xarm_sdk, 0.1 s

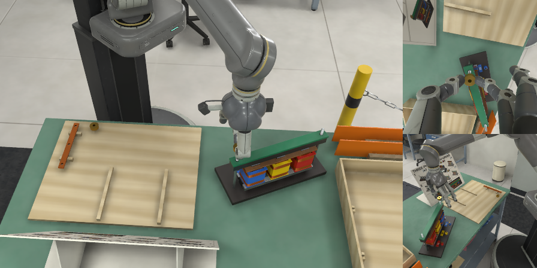R 684 -175 1001, -1 0 -100, -74 67 0, 20, tips 0 -23 175, 30 95 176, 0 20 177, -30 95 176. Base. Camera 1080 -723 1795, -46 48 -75, 72 70 1
arm.set_servo_cartesian([684.3, -174.7, 1000.8, 179.8, -0.3, -132.4])
arm.set_gripper_position(111)
arm.move_thumb(0.0, -22.9, 175.2)
arm.move_index(30.3, 94.8, 176.1)
arm.move_middle(0.0, 20.3, 177.1)
arm.move_ring(-30.3, 95.2, 176.0)
base.move(0.0, 0.0, 0.0)

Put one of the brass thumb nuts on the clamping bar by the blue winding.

arm.set_servo_cartesian([684.6, -175.1, 994.0, 180.1, 0.0, -132.6])
arm.set_gripper_position(31)
arm.move_thumb(0.0, 0.2, 165.6)
arm.move_index(30.3, 94.9, 176.0)
arm.move_middle(0.0, -13.9, 160.3)
arm.move_ring(-30.3, 95.1, 176.1)
